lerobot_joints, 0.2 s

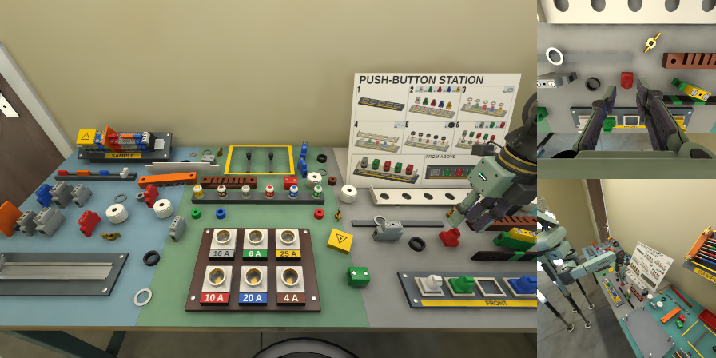R joints 79 104 -79 97 -74 99 -1, 668 -238 83, 0 0 -100, 37 -93 0, 33. Torso joints 570. Base. Camera 232 31 484, 67 27 -69, 38 -93 0
{"j1.pos": 79.1, "j2.pos": 104.3, "j3.pos": -78.8, "j4.pos": 97.5, "j5.pos": -74.0, "j6.pos": 98.8, "j7.pos": -0.5, "grip.pos": 27, "t1.pos": 569.8, "forward.pos": 0.0, "left.pos": 0.0, "turn_left.pos": 0.0}

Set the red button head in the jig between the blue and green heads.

{"j1.pos": 79.2, "j2.pos": 103.6, "j3.pos": -79.5, "j4.pos": 97.9, "j5.pos": -74.7, "j6.pos": 98.2, "j7.pos": -0.5, "grip.pos": 25, "t1.pos": 569.8, "forward.pos": 0.1, "left.pos": -0.2, "turn_left.pos": 0.0}
